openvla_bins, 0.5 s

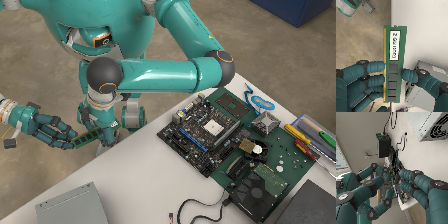R -242 64 769, 91 39 11, -32 50 80, 26, tips 0 -22 145, 12 21 146, -12 21 147. L -184 53 800, -25 54 80, 58 75 -32, 22, tips 0 22 130, 12 -18 130, -12 -17 130. Camera 835, 0 -61 -79

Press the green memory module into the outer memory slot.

141 133 129 130 128 127 52 128 128 128 128 128 128 128 128 128 128 128 128 128 128 128 15 128 128 128 128 128 128 128 128 128
